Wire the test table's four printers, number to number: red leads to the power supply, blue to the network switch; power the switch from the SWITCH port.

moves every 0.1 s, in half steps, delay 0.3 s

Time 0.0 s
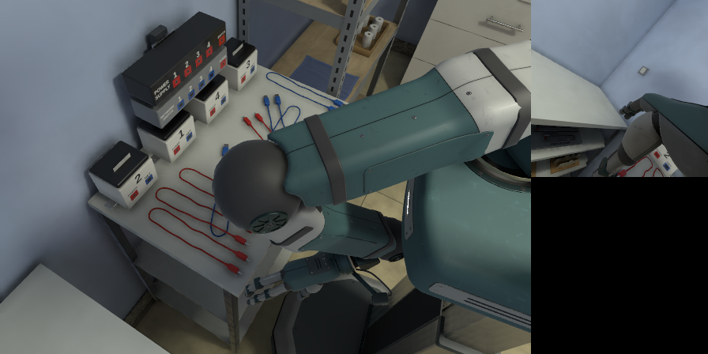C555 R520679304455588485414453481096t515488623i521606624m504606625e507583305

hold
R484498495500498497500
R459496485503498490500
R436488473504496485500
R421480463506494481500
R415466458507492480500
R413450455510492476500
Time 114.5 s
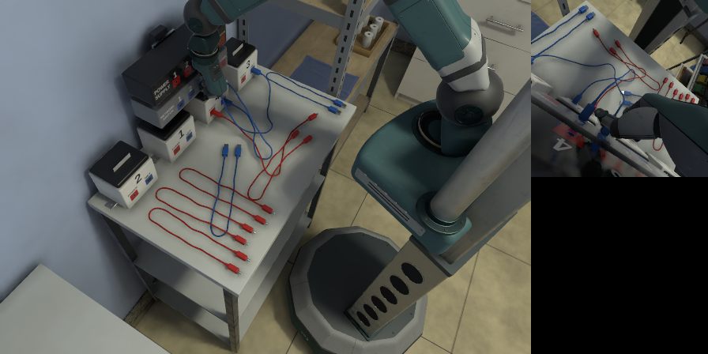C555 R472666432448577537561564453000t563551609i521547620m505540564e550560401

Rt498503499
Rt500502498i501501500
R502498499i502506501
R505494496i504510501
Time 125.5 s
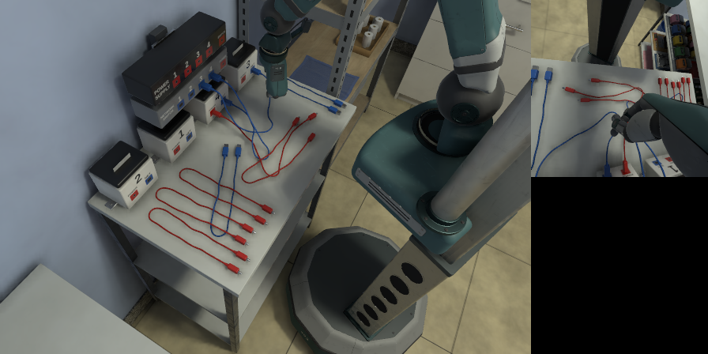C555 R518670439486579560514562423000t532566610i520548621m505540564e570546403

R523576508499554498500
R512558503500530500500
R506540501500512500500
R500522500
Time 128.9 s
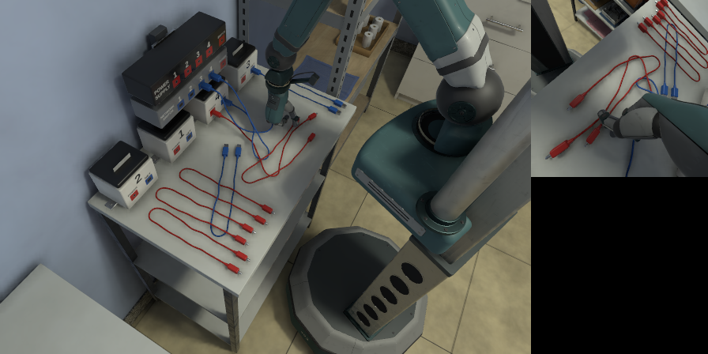C555 R529698441533580550456560433000t558554611i521545620m505540564e556561415

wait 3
R504502509501500502500
R510506520
R519510536502500503500
R524514547504500505500
R527516547505498506500
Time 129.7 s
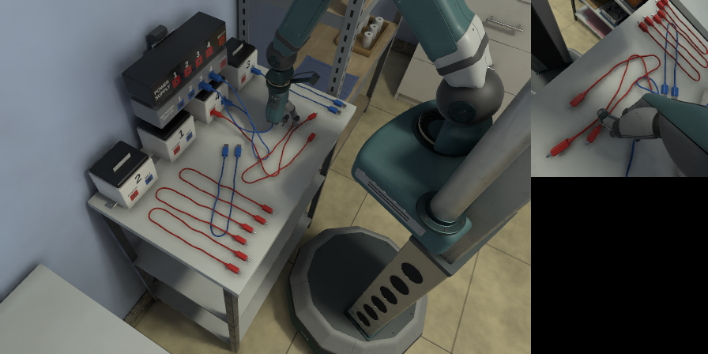C555 R529699442533580550456560434000t559554610i521545620m505540564e556561416

R525518544504498505500
R516520528502498503500
R508522514501500502500
R502516506
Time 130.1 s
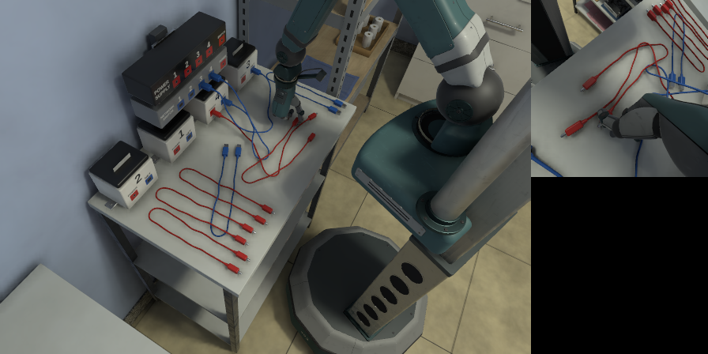C555 R534702451530580553454560435000t559554610i521545620m505540564e558562421

R500510500
R496504491
R493502483
R489500478
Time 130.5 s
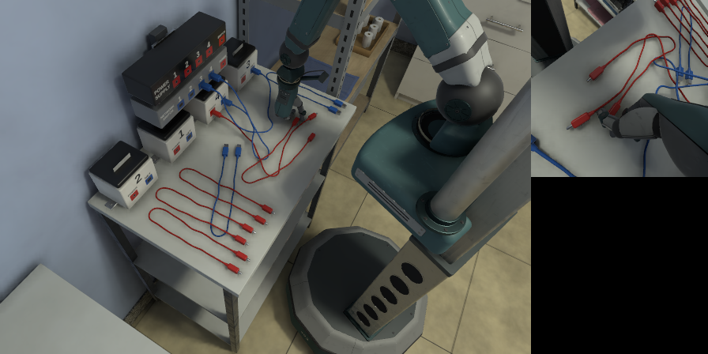C555 R535706454529579553454561435000t559554610i521545620m505540564e558565425

R489500478
R493500480
R497500482
R501500484499500498500
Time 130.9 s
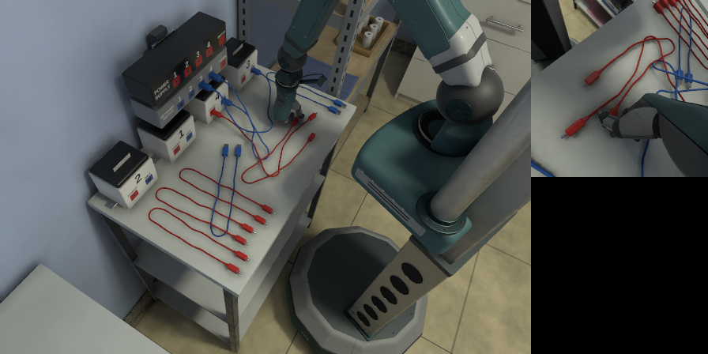C555 R534706451529579553454560435000t559554610i521545620m505540564e556565424

R503500488498500497500
R504500495495500494500
R500500500494500492500
hold
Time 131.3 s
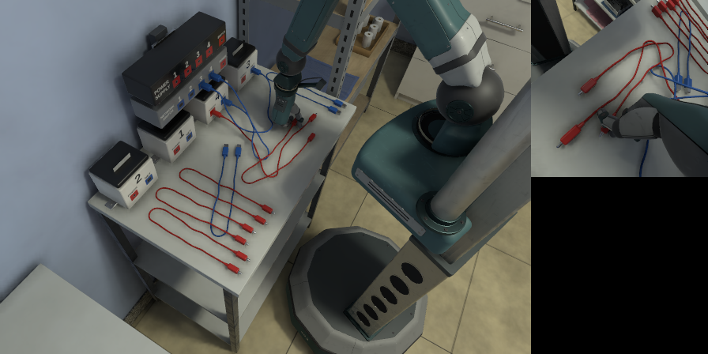C555 R533706447529580553454560435000t559554610i521545620m505540564e555565422

hold
hold
Rt477511500
hold
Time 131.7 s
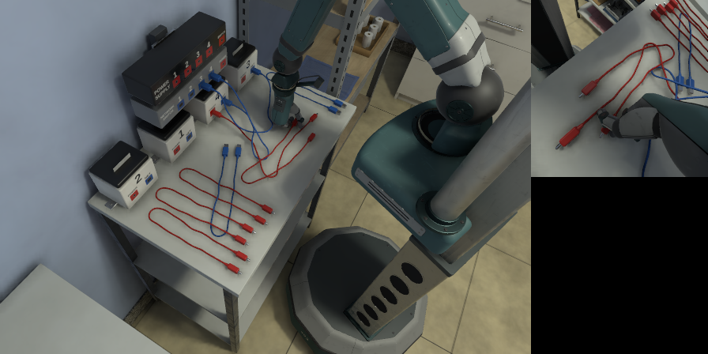C555 R534706447533580551457560433000t559554610i521545620m505540564e555566422

Rt479510498
Rt478511496i499499499
Ri499498499
Rt479512496i500497498
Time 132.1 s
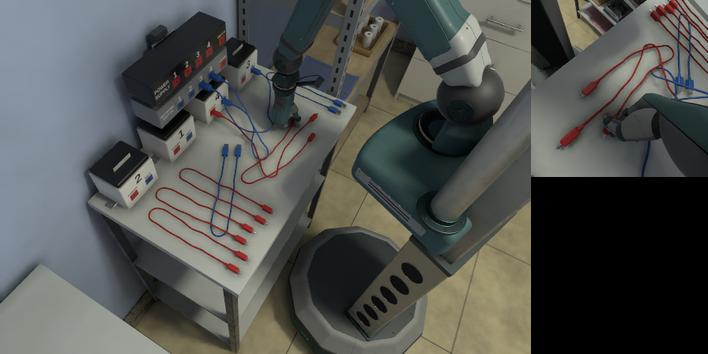C555 R534706447533580550457560433000t546557612i521546620m505540564e555566422

Ri501495498
Rt480510497i501494497
Rt483508498
hold
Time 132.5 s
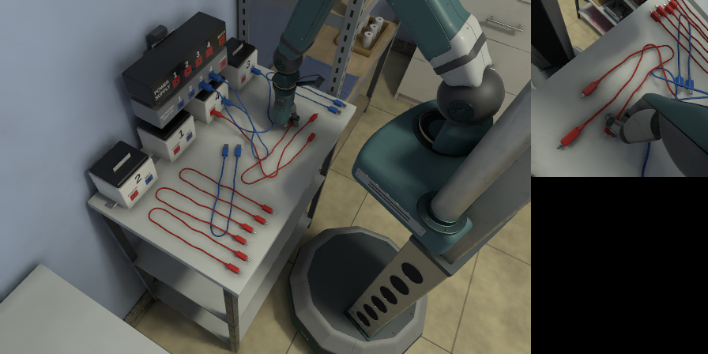C555 R534705447533580550457560433000t543559611i519547620m505540564e555565422

hold
R500494500
R500480500500498500500
R500456497500490500500
R500440497500482500500
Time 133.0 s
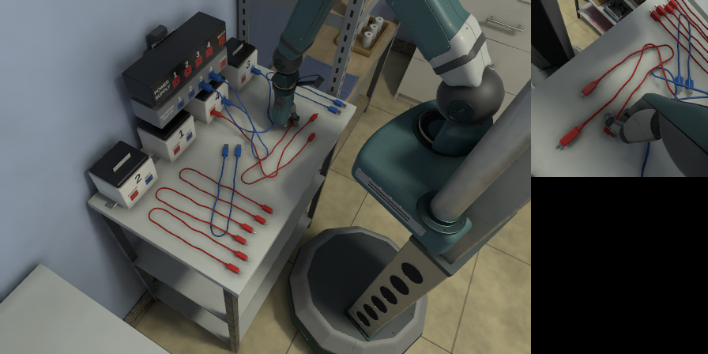C555 R534705447533580550457560433000t544558611i520546620m505540564e555566422

R502448499500484500500
R501468502500490500500
hold
R500496500500498500500
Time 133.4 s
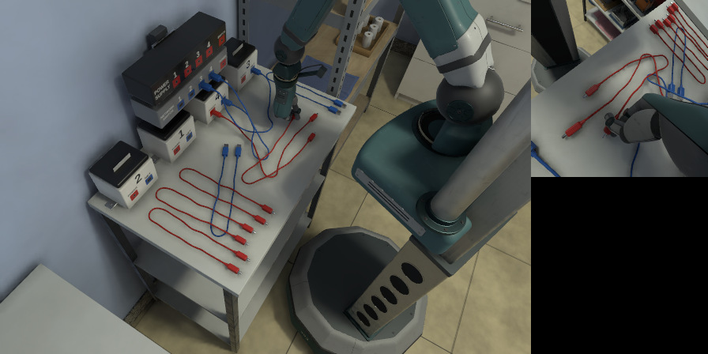C555 R534696447528580553462560430000t544559611i520547620m505540564e559560418

hold
hold
R497488500500486500500
R494474499500470500500
R489450495500446500500
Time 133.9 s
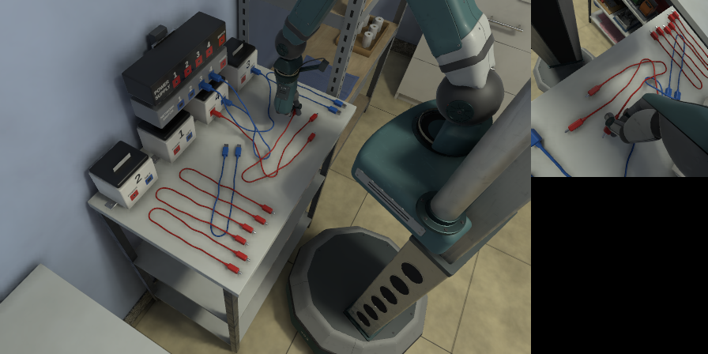C555 R534693447526580554464560429000t544559611i520547620m505540564e561557417

R485430493500426500500
R478420494501414502500
R471420494501410502500
R461424494500412500500
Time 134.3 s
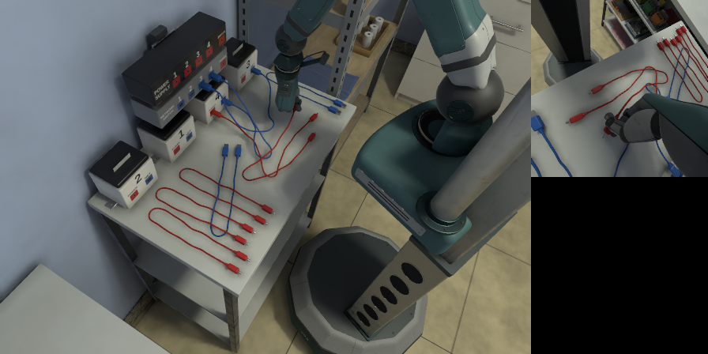C555 R532688446515580558480560423000t544559611i520547620m505540564e564553414

R454430494502416499500
R444444494500426500500
R433458497500436500500
R426478504500452500500
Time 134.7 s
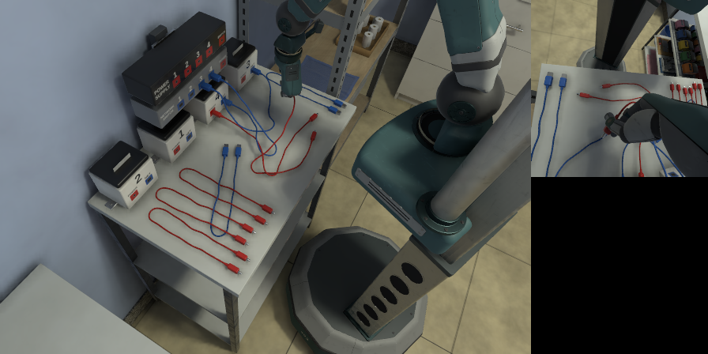C555 R525672445477579557529561426000t544559611i520547620m505540564e573545405

R427492511500466500500
R430506519501480502500
R433514527501490502500
R437516529
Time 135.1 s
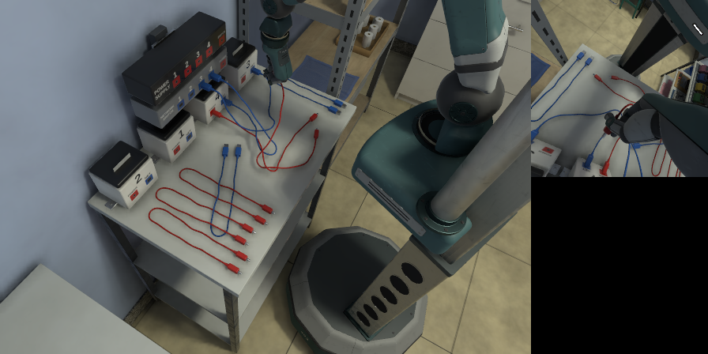C555 R511663443454579541559561447000t544559611i520547620m505540564e573544403

R443514527
R455510523
R469508518
R481504511
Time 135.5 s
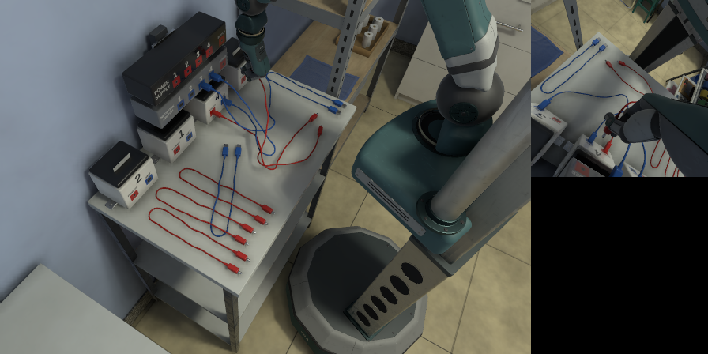C555 R496665448451579536564561453000t544559611i520547620m505540564e563551407

R492502506
hold
hold
hold
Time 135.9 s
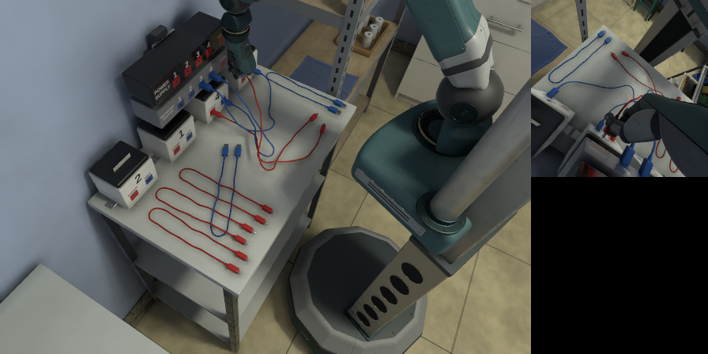C555 R489666451451579536564561453000t544559611i520547620m505540564e558556410

hold
hold
hold
hold
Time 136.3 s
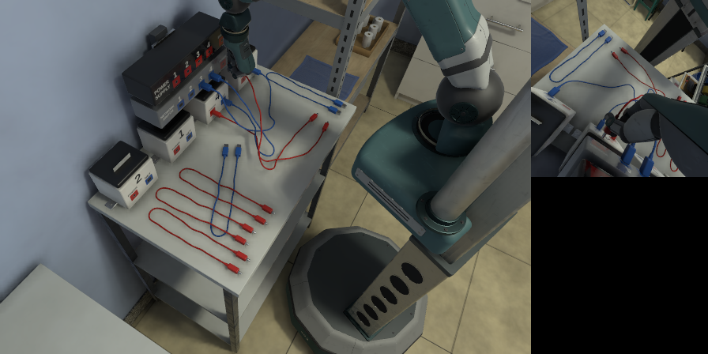C555 R489666452450579536563562453000t544559611i520547620m505540564e558556410

hold
hold
hold
hold
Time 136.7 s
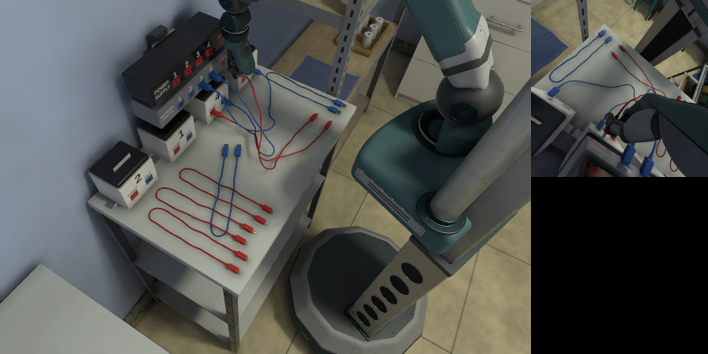C555 R489666452450579536563562453000t544559611i520547620m505540564e558556410

hold
hold
hold
hold
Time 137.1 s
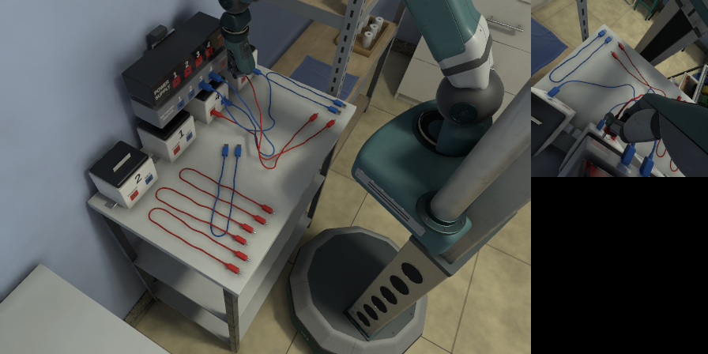C555 R489666452450579536563562453000t544559611i520547620m505540564e558556410

R494498505
R488498507501500502500
R486498508
R488500507
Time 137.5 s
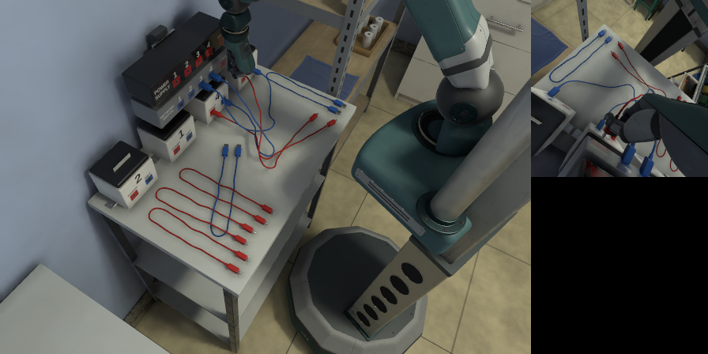C555 R488666452450579536563562453000t544559611i520547620m505540564e558556410

R489500508
R490502510
R489502508
R489502508
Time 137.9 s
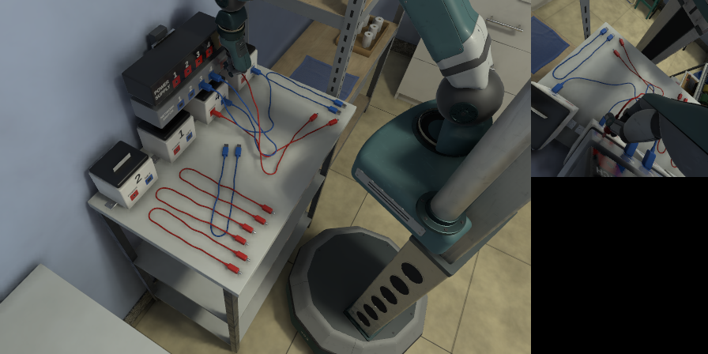C555 R486666453450578537563562453000t540561611i520545619m505540564e557557411

R490502507
R489502508
R484506509
R481506511
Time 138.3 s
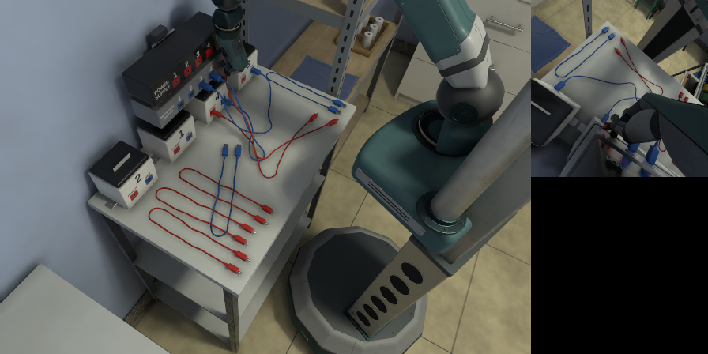C555 R484666454450579537563562453000t534564610i520544619m505540564e555559412

R479504513
Ri500497499
R481506511501500502500
R484506512
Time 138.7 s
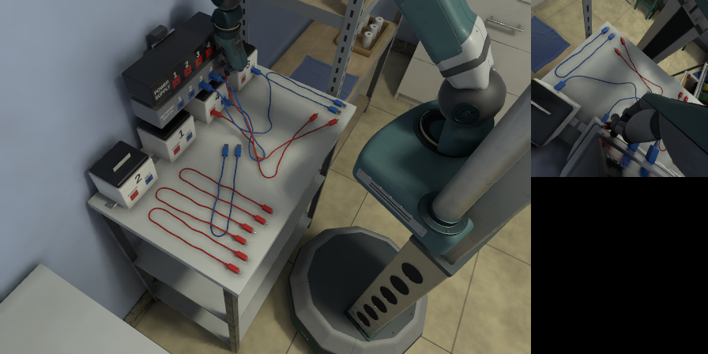C555 R484666454450579537563562453000t534565610i521545619m505540564e555560412

R490504507
R498502501
R500502500i500497499
hold
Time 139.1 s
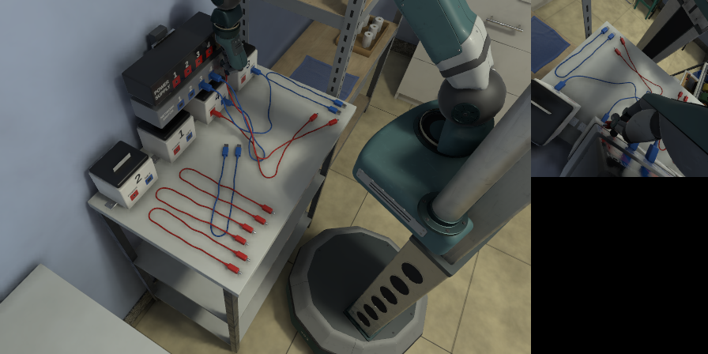C555 R484666454450579537563562453000t534566609i521546619m505540564e555560412

R498500501
hold
hold
hold
hold
